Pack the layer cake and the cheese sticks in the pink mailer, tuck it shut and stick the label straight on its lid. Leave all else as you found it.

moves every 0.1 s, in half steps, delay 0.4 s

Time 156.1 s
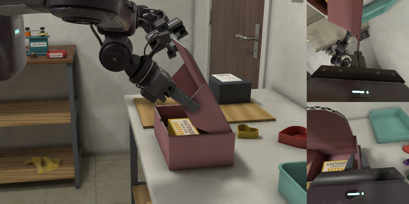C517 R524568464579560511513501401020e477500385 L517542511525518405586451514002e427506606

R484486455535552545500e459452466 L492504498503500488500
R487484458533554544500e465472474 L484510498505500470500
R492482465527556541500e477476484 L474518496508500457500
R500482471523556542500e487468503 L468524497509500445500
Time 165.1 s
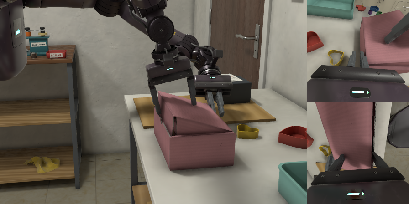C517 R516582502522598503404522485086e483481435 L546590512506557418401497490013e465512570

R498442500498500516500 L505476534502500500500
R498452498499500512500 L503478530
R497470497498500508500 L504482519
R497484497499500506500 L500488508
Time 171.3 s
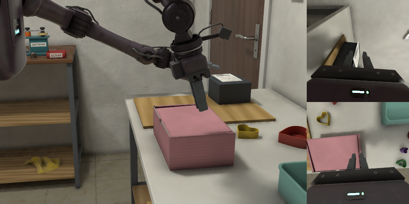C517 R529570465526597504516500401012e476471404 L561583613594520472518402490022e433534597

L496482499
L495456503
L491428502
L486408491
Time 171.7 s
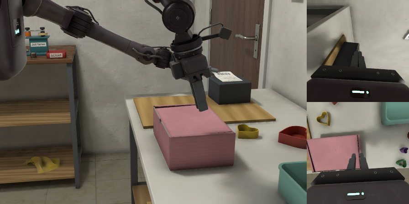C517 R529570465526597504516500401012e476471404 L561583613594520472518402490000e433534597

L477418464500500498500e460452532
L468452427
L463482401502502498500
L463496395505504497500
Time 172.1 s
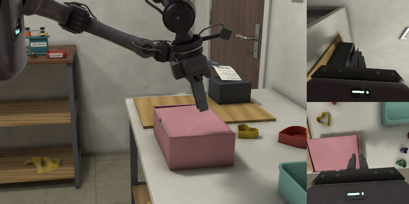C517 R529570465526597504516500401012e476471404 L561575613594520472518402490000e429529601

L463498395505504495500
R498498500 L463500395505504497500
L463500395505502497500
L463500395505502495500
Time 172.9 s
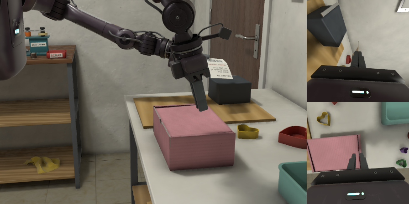C517 R529570466526597504516500401012e476471404 L546564577594518471514402485000e412520609

L463502395507504497500
L460500396505504495500
L461500395505504495500
L463500395
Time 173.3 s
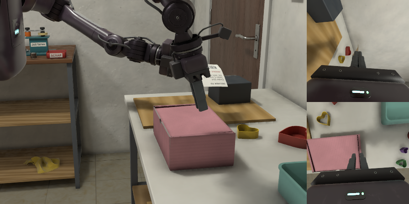C517 R529570465526597504516500401012e476471404 L538564554594516469510402481000e412521609

L462502397505502497500
L463502395505502495500e547546466
L463500395503502497500e551548458
L462500397502502498500e550550452
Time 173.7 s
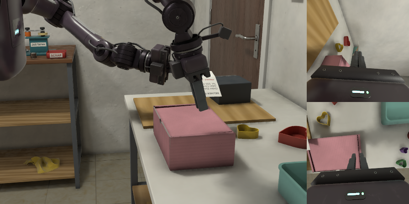C517 R529570465526597504516500401012e476471404 L530564531593515468507403476000e416527606

L467502412
L474500435
L483500459
L492500482
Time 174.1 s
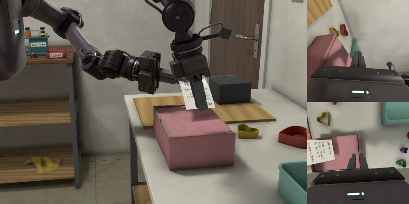C517 R529570465526597504516500401012e476471404 L522565508593514467505404473000e426537599

L495500493
hold
hold
hold
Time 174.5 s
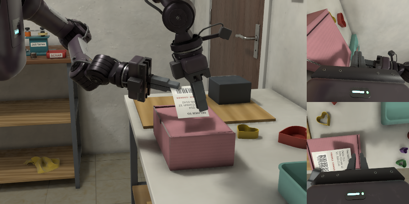C517 R529570465526597504516500401012e476471404 L517565493593514466505404472000e432545590

hold
hold
L498498502
hold
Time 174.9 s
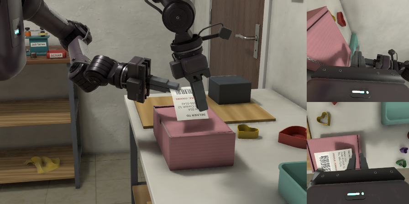C517 R529570465526597504516500401012e476471404 L516566493593514466505404472000e433546589

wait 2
L495510511500498500500
L491522521
L491526522
R495500503 L493528521
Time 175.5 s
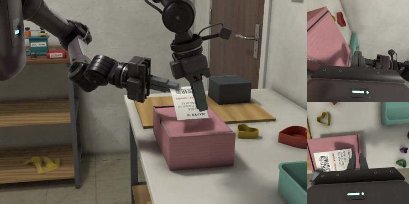C517 R529570465526597504516500401012e476471404 L516565493593514466504404472000e433546590

R489508520 L494530517
R480518541 L496530516
R472532559 L496530516
R468542569 L495528511
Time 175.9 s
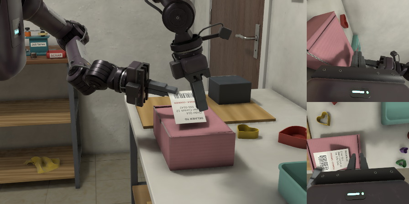C517 R529570465526597504516500401012e476471404 L515570497593514467505404472000e430546591

R474548551500498500500 L497516505
R485548527
R494538507
R496524499
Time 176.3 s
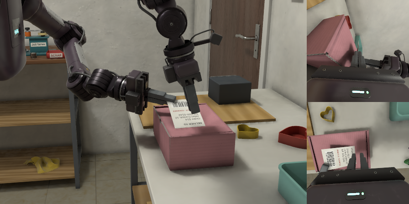C517 R524576475526597504516500401012e479473410 L515577500593514467505404472000e427546592

R498510500 L498498498
hold
hold
L498500500
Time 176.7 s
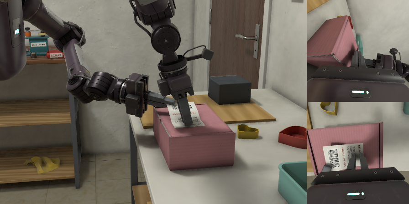C517 R522585481526597504517500401012e483479418 L515579501593514467505404472000e427547592

hold
L498500500
hold
L498500500
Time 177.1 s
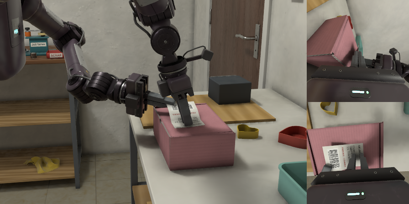C517 R522585481526596504517500401012e483479418 L515579501593514467505404472000e427547592

hold
hold
L498500500500500500512
hold
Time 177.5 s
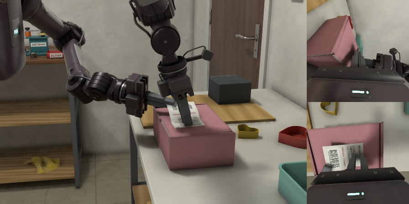C517 R522585481526597504517500401012e483479418 L515579501593514467505404472000e427547592

hold
L498498498
L498498502
L495496521e494482515
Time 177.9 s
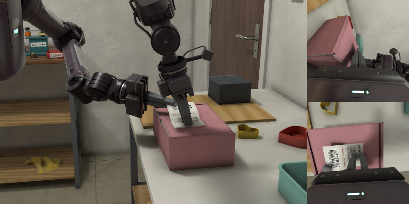C517 R522585481526597504517500401012e483479418 L515579501594514468505404472000e427547592

L489492547e481466530
L486478569
R496504499 L486466579
R496494501 L486456581
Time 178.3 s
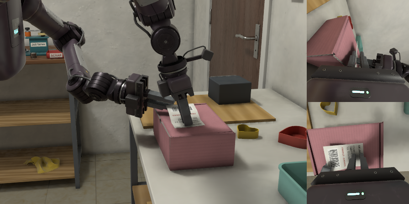C517 R522585481526597504517500401012e483479418 L515579502593514467505404472012e427547592

R496484509 L485456576
R492482533e497490530 L486464560
R488490551 L491472541
R491504539 L495486521
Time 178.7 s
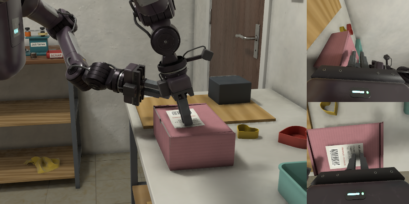C517 R522585481526597504517500401012e483479418 L512573517593514467505404472012e419537601

R494516517
R500518502
R499512496 L499498494
hold
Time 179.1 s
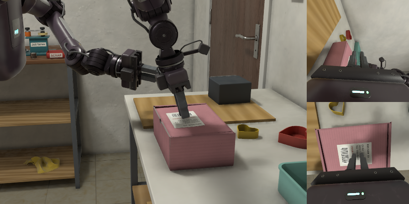C517 R520583490526597504517500401012e483478424 L510566530594514467505404473012e407525608

R499506496
R498496500
R496484507
R493482531
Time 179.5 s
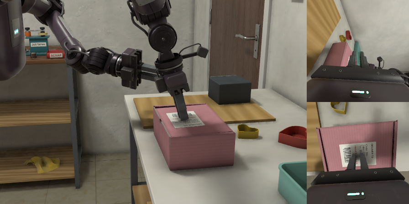C517 R520585491526597504517500401012e484480426 L510566530593514467505404472012e407524609

R489490549
R489504539
R494514517
R497516503
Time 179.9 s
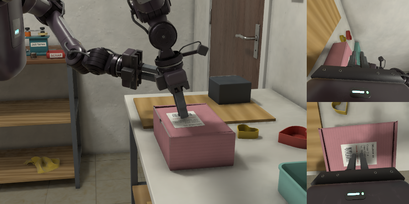C517 R520583493525597504517500401012e483479427 L510567530593514467505404472012e407524609

R498512498
hold
hold
R499496496
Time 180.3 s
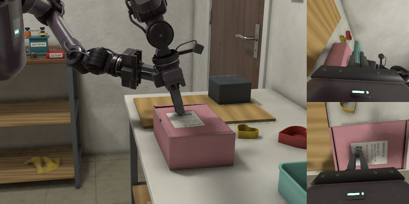C517 R518585500525597504517499401012e484481434 L510566530593514467505404473012e407524609

R499484496
R498482498
R497488497
hold
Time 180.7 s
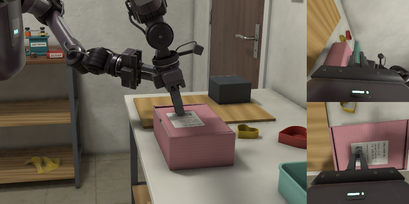C517 R518585500526597504517500401012e484482434 L510566530593514467505404472012e407524609

hold
hold
hold
hold
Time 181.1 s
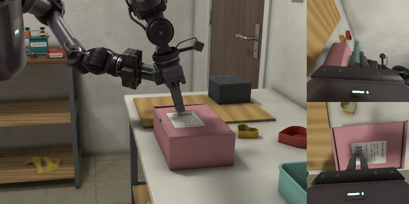C517 R519582500526597504517500401012e483480433 L510566530593514467505404472012e407524609

hold
L497496495
hold
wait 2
R497474495500500500540 L498500498500500498540
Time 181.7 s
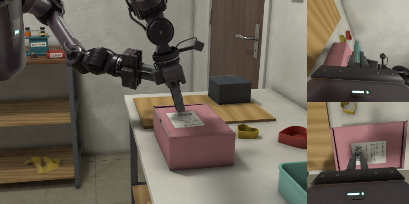C517 R519582500526597504517500401012e483480433 L510566530593514467505404472012e407524609

R496448491500500500540e488468489 L498500498500500498540
R496432472500500498540e484456470 L497498497502500500540
R495428450500500500540 L497498497502500500540
R493438431500500500540 L498498498500500500535
R491454422500500500531
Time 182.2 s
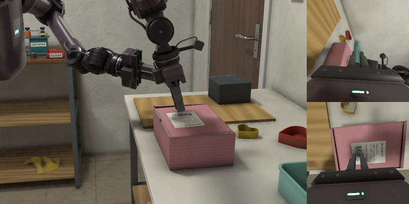C517 R518580500525597504517500401012e483479433 L510566529594514467504404472012e407524609

R494470435 L498498498
R496480454
R498490475
R496496489
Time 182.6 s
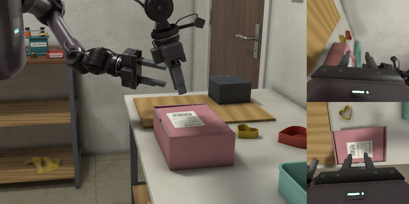C517 R518566490526596504517500401043e479470422 L510566529594514467505404472052e407524609

hold
R498498498
hold
hold
